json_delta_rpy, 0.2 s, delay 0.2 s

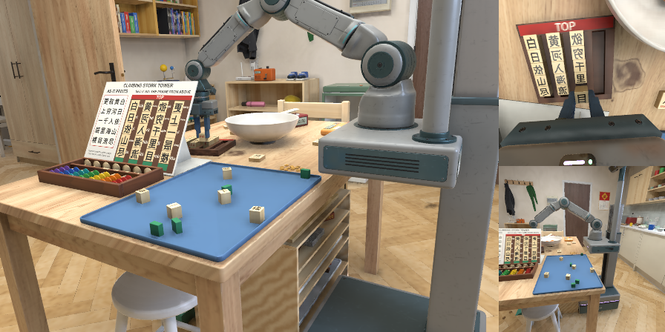R 681 16 70, 1 0 -100, -98 -22 -1, 23. Base. Camera -159 1058 334, 51 -81 -28, -85 -52 -5

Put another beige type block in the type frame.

{"arm": {"position": {"x": 0.2, "y": -1.6, "z": -9.2}, "grip": 0.12}}
